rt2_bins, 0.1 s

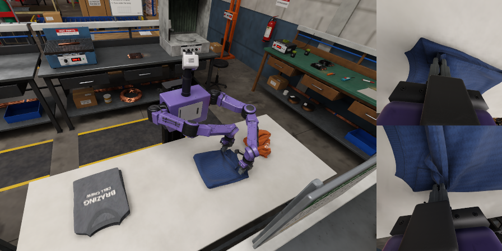R 379 176 869, -1 -7 -100, -8 -99 7, 5. L 592 157 871, 0 -7 -100, 3 -100 7, 8. Base. Camera 974 -574 1909, -62 41 -67, 50 86 7

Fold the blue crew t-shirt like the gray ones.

0 128 129 128 128 128 128 255 128 128 127 128 128 128 236 128 128 128
